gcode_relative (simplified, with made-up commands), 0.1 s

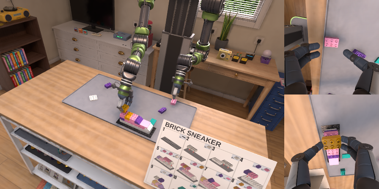R 707 -19 977, -3 0 -100, -100 2 3, 41, tips 0 -29 144, 12 30 147, -12 30 146. L 397 186 934, -2 0 -100, 100 8 -2, 56, tips 0 37 135, 12 -36 136, -12 -36 135. Base. Camera 1368 353 1662, -73 -30 -61, -44 90 8

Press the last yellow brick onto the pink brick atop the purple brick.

T1 G91 G1 X0.6 Y0.1 Z-0.5 A0.0 B0.0 C0.0 S26.8
T2 G91 G1 X0.0 Y0.0 Z0.0 A0.0 B0.0 C0.0 S55.8
